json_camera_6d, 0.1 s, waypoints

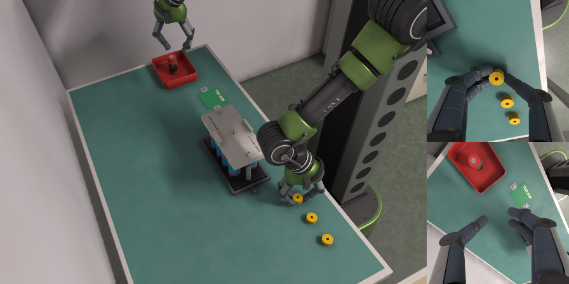R -111 -286 1108, 6 64 77, 99 5 -12, 34, tips 0 -26 145, 12 25 147, -12 25 147. L 219 143 963, 6 64 76, 100 -4 -5, 17, tips 0 18 144, 12 -17 146, -12 -16 146. Base. Camera 1557, -6 -64 -76
{"right": {"position": [-0.111, -0.286, 1.108], "rotation": [0.115, -0.766, 0.632, 0.992, 0.051, -0.119], "gripper": 0.034, "thumb": [0.000, -0.026, 0.145], "index": [0.012, 0.025, 0.147], "middle": [-0.012, 0.025, 0.147]}, "left": {"position": [0.219, 0.143, 0.963], "rotation": [-0.001, -0.766, 0.643, 0.998, -0.040, -0.047], "gripper": 0.017, "thumb": [0.000, 0.018, 0.144], "index": [0.012, -0.017, 0.146], "middle": [-0.012, -0.016, 0.146]}, "base": [0.000, 0.000, 0.000]}

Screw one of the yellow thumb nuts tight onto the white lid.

{"right": {"position": [-0.111, -0.285, 1.108], "rotation": [0.107, -0.765, 0.635, 0.993, 0.045, -0.113], "gripper": 0.034, "thumb": [0.000, -0.026, 0.146], "index": [0.012, 0.025, 0.147], "middle": [-0.012, 0.025, 0.147]}, "left": {"position": [0.216, 0.122, 0.937], "rotation": [-0.096, -0.759, 0.644, 0.993, -0.114, 0.014], "gripper": 0.003, "thumb": [0.000, 0.008, 0.141], "index": [0.012, -0.008, 0.144], "middle": [-0.012, -0.009, 0.143]}, "base": [0.000, 0.000, 0.000]}
